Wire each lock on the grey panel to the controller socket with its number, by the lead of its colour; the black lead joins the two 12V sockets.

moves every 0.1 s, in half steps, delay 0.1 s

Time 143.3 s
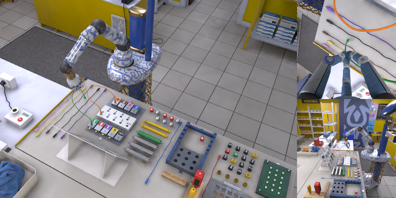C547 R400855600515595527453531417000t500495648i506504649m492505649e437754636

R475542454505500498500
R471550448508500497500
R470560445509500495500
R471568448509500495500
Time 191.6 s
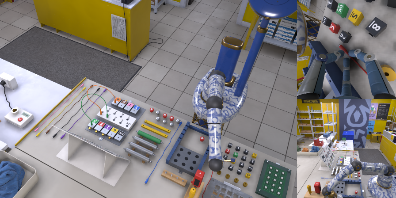C547 R627884480532574559465567435015t500485646i513507647m487508646e607794512

R500506500
R499506502
R500500500
Rm500501501
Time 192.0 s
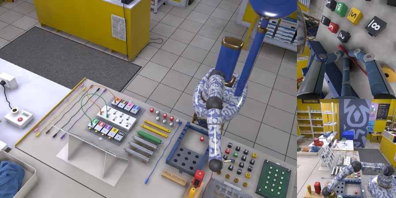C547 R627885480532574559465567435014t500485646i513507646m487507646e607794512

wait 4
Ri499500500m502500500
R500502500t500504500i496498500m505498500
R500504500
R500506500t500504500i496498500m505498500
Rt500504500i496498500m504498500
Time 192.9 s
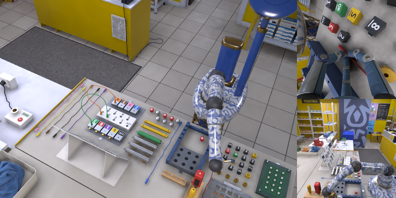C547 R627886480532574559465567435006t500488646i510505646m491504646e607795512

R499504502t500504500i496499500m504498500
R501504503t500504500i495499500m505499500
R501502503t500505500i494499500m506499500
R502494501t500506500i494499500m506498500
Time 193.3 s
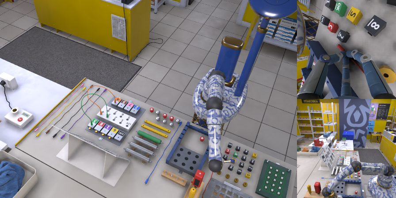C547 R627886480532574559465567435001t500491647i508502647m493502647e607795512

R501484503t500507499i492498499m507498499
R501472503t500508498i496500498
R500462500t500508496i489495494m511495494
R500458500t500512494i484492491m516491491
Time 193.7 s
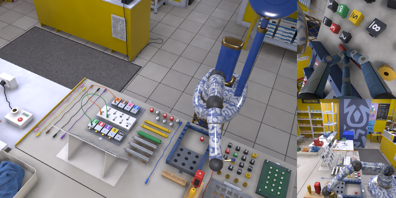C547 R627882480532574559465567435000t500493649i508504649m494504650e607791513

R500458500t500515491i479489487m520488486
R500472500m521488486
Ri480489487m520488486
hold
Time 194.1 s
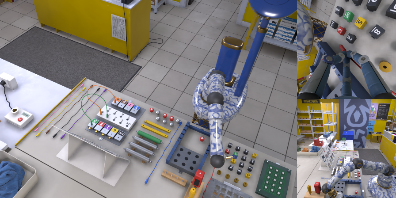C547 R627875480532574559465567434000t500494648i507503649m495504649e607788514

hold
R499500502
hold
hold
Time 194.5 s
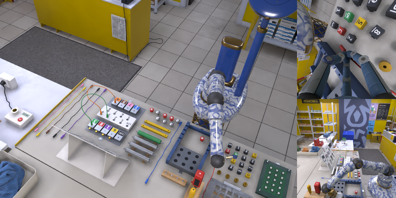C547 R627875480532574559465567435000t500494648i507503649m495504649e607788514

hold
hold
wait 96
R503478503497500501500
R503456508
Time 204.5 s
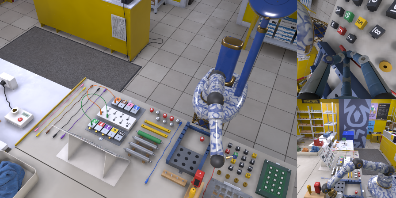C547 R627875480532574559465567435000t500494648i507503649m495504649e607788514

R505436510495502502500
R506424513492506503500
R506408513489508506500
R506394513486510509500
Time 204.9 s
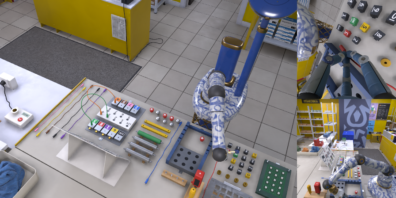C547 R628861482531578554461563432000t500494648i507503649m495504649e608771522

R506384511480512512500
R505380509477514515500
R503378508476516517500
R502380505476518518500
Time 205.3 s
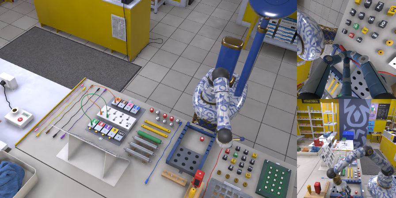C547 R629837484528588539449548428000t500494648i507503649m495504649e614752538

R503382503475518520500
R503380503474518522500
R505382504476518523500
R505380504476518523500
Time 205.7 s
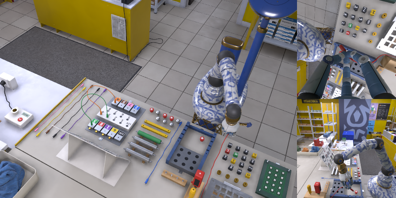C547 R630816484519596521436528428000t500494648i507503649m495503649e619742551

R505382504477518525500
R503384503477518525500
R503382503479518526500
R504384501479518526500
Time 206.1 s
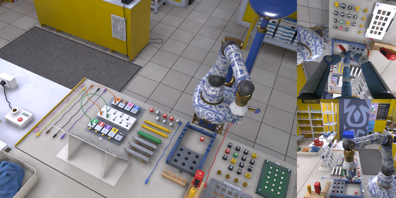C547 R630788484501600500423501436000t500494648i507503649m495503649e627735566

R506384502480518529500
R505384504480518529500
R494386509482518529500
R480392518484518530500
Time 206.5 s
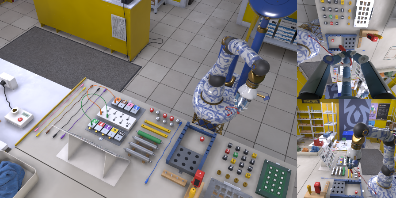C547 R630764485481597486418476448000t500494648i507503649m495503649e630735567

R456408535486518529500
R437426551488518525500
R420444561491516522500
R412460566493514519500
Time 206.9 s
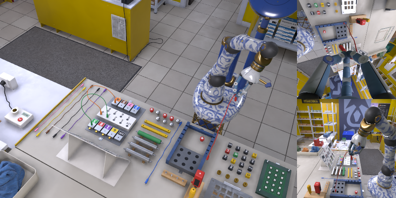C547 R620746493461590481418456463000t500494648i506503649m495503649e631734574

R407470567495512517500
R406476571496510516500
R408478569497510514500
R412480566497510514500
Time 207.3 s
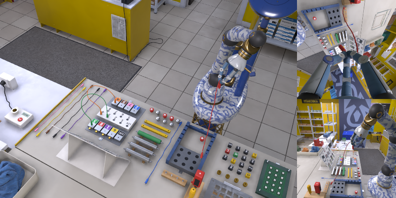C547 R600739507449584481421446471000t500494648i506503649m495503649e631732589

R418482560497510514500
R428484553497510512500
R442486544496508509500
R455490534497506507500
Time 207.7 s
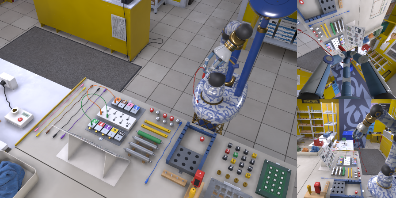C547 R584735520441579483424439478000t500494648i506503649m495503649e632732597

R466492527500504506500
R476494518500502504500
R486496509
hold
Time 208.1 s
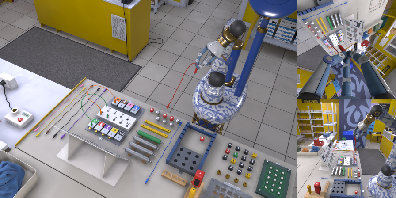C547 R577734525438577483426436480000t500494648i506503649m495503649e633732600

hold
hold
hold
hold
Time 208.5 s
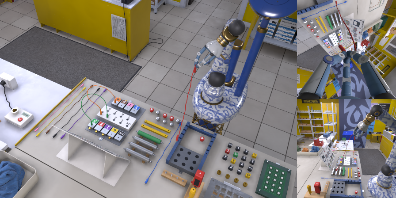C547 R577734525438577483426436480000t500494648i506503649m495503649e633732600

hold
hold
hold
hold
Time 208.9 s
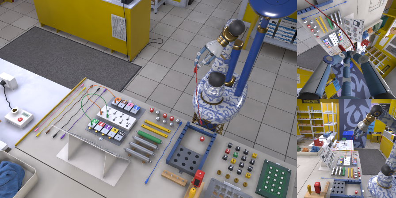C547 R577734525438577483426436480000t500494648i506503649m495503649e633732600

hold
hold
hold
hold
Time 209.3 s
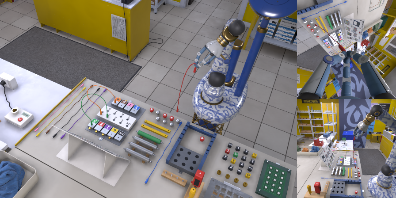C547 R577734525438577483426436480000t500494648i506503649m495503649e633732600

hold
hold
hold
hold
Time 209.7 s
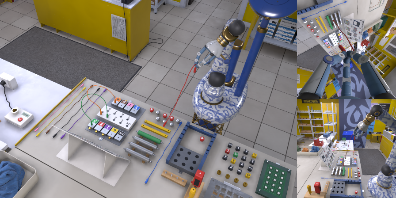C547 R577734525438577483426436480000t500494648i506503649m495503649e633732600

hold
hold
hold
hold
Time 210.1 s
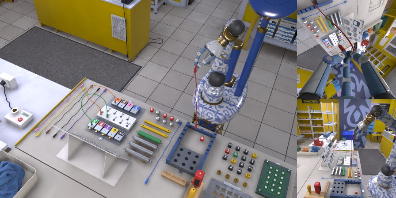C547 R577734525438577483426436480000t500494648i506503649m495503649e633732600

hold
hold
hold
hold
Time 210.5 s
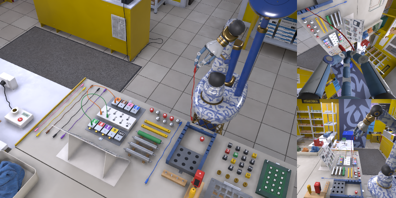C547 R577734525438577483426436480000t500494648i506503649m495503649e633732600

hold
hold
hold
hold
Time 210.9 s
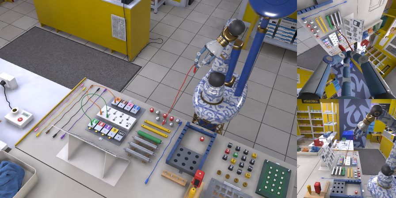C547 R577734525438577483426436480000t500494648i506503649m495503649e633732600

hold
hold
hold
hold
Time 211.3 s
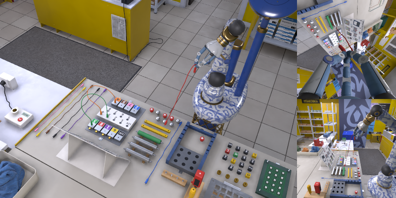C547 R577734525438577483426436480000t500494648i506503649m495503649e633732600

hold
hold
hold
hold
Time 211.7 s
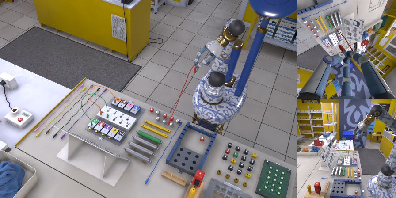C547 R577734525438577483426436480000t500494648i506503649m495503649e633732600

hold
hold
hold
hold
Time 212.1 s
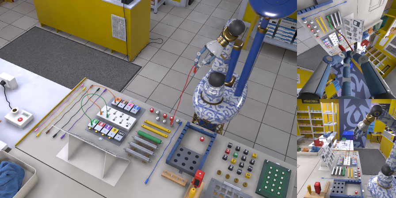C547 R577734525438577483426436480000t500494648i506503649m495503649e633732600

hold
hold
hold
hold
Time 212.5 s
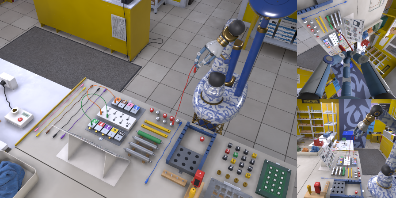C547 R577734525438577483426436480000t500494648i506503649m495503649e633732600

hold
hold
hold
hold
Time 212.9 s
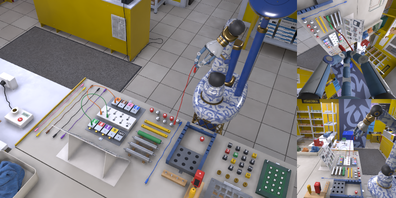C547 R577734525438577483426436480000t500494648i506503649m495503649e633732600

hold
hold
hold
hold
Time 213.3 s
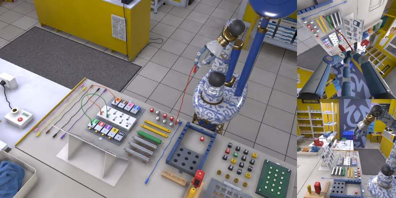C547 R577734525438577483426436480000t500494648i506503649m495503649e633732600

hold
hold
hold
hold
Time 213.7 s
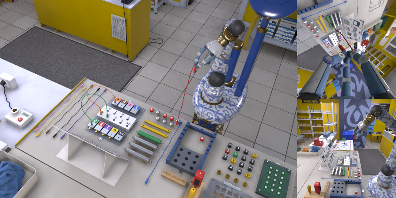C547 R577734525438577483426436480000t500494648i506503649m495503649e633732600

hold
hold
hold
hold
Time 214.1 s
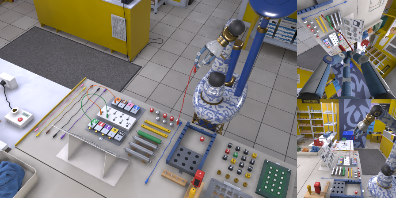C547 R577734525438577483426436480000t500494648i506503649m495503649e633732600

hold
hold
hold
hold
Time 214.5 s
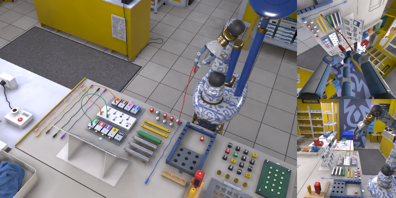C547 R577734525438577483426436480000t500494648i506503649m495503649e633732600

hold
hold
hold
hold
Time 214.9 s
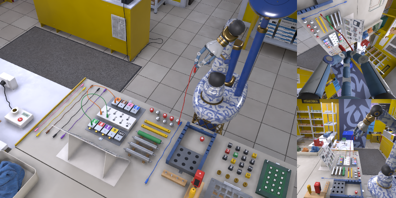C547 R577734525438577483426436480000t500494648i506503649m495503649e633732600

hold
hold
hold
hold
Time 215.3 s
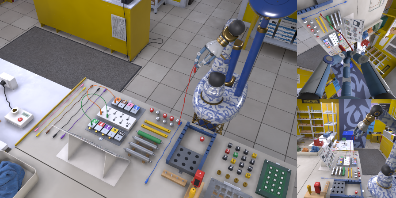C547 R577734525438577483426436480000t500494648i506503649m495503649e633732600

hold
hold
hold
hold
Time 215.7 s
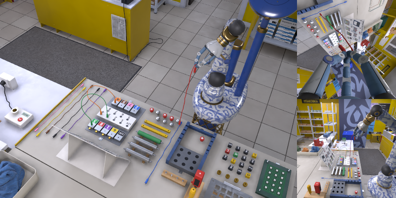C547 R577734525438577483426436480000t500494648i506503649m495503649e633732600

hold
hold
hold
hold
hold
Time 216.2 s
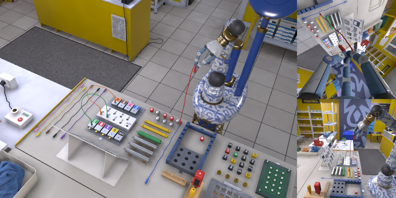C547 R577734525438577483426436480000t500494648i506503649m495503649e633732600

hold
hold
hold
hold
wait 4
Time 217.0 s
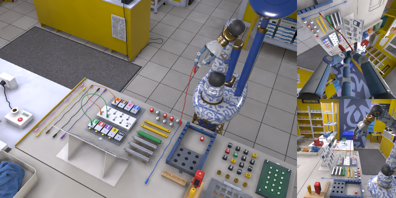C547 R577734525438577483426436480000t500494648i506503649m495503649e633732600

hold
B500498500
B500495500
B500490500
B500485500
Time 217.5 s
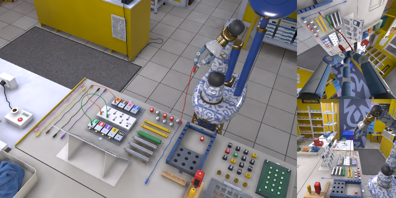C547 R576734525438577483426436480000t500494648i506503649m495503649e632732600

B500481500
B500477500
B500473500
B500469500
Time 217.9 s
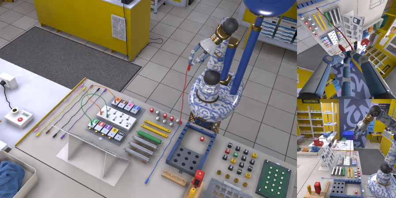C547 R568734530438577483426436480000t500494648i506503649m495503649e623732605

B499465499
B499461499
B499458500
B500455500
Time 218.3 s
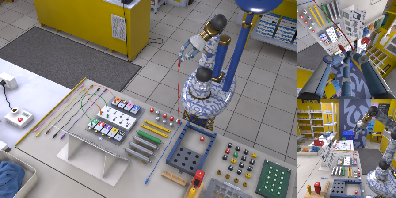C547 R554734539438577483426436481000t500494648i506503649m495503649e609732613

B500452500
B500449499
B500447500
B500445500
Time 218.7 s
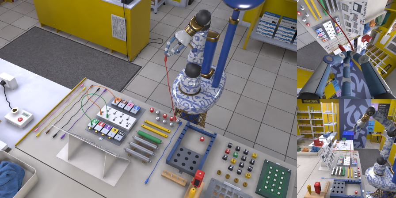C547 R535734549438577483426436481000t500494648i506503649m495503649e591732624

B499443500
B499441499
B499440499
B500438499
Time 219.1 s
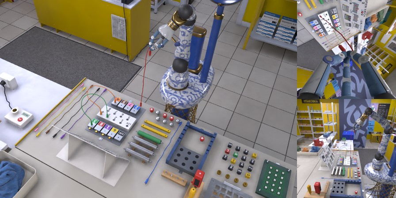C547 R514734561438577483426436481000t500494648i506503649m495503649e570732636

B500437500
B500438500
B499438500
B499439499
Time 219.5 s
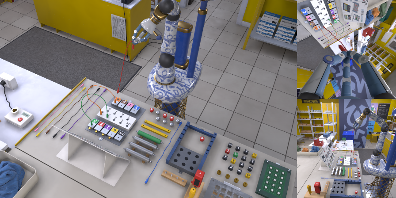C547 R492734574438577483426436481000t500494648i506503649m495503649e548732649

B499438499
B500439500
B500440500
B500442500
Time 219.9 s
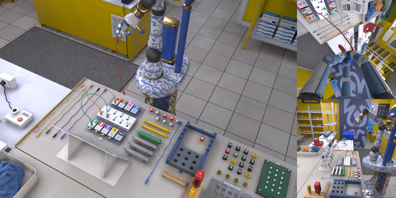C547 R472734586438577483426436481000t500494648i506503649m495503649e531732659

B499444499
B499446499
B500449500
B500451500
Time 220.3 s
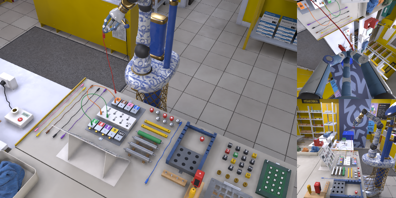C547 R452734597438577484426436481000t500494648i506503649m495503649e511732671

B500454500
B499457499
B500461500
B500465500
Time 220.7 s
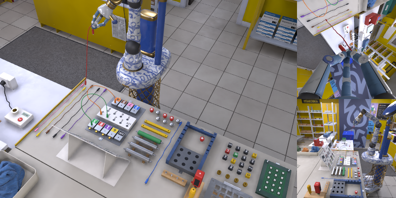C547 R436734607438577484426436481000t500494648i506503649m495503649e494732680

B500468500
B499472499
B499476500
B500480500
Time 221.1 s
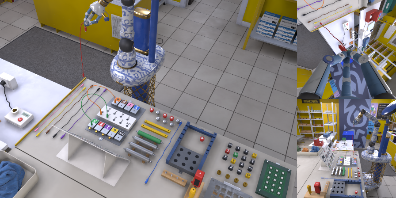C547 R424734614438577484426436481000t500494648i506503649m495503649e480732689

B500485500
B500489500
B500494500
hold
